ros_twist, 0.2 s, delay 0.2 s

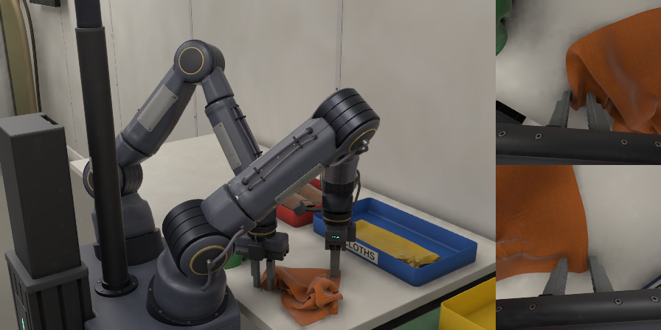R 454 -144 813, -2 -2 -100, 69 73 -3, 30. L 281 -96 813, 1 -3 -100, 56 -83 3, 22. Base. Camera -397 -1056 1504, 52 79 -33, 83 -56 -2

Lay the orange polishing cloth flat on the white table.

right_twist: {linear: {x: -0.006, y: -0.008, z: 0.000}, angular: {x: 0.00, y: 0.00, z: 0.00}}
right_gripper: {position: 0.025}
left_twist: {linear: {x: 0.007, y: -0.007, z: 0.001}, angular: {x: 0.00, y: 0.00, z: 0.00}}
left_gripper: {position: 0.026}
cmd_vel: {linear: {x: 0.000, y: 0.000}, angular: {z: 0.00}}
